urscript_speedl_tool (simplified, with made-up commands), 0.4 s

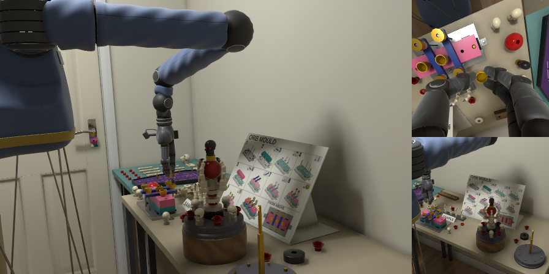R -167 375 1663, 0 100 5, 3 -5 100, 14, tips 0 -20 175, 15 16 178, -15 17 177. Base. Camera 505, -1 15 99, 100 5 0

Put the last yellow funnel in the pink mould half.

speedl(in_tool([0.061, -0.115, -0.019, 0.00, -0.01, 0.18]), a=5)
rq_move(255)
set_thumb([0.000, 0.000, 0.000])
set_index([0.000, 0.000, 0.000])
set_middle([0.000, 0.000, 0.000])
set_base([0.000, 0.000, 0.000])
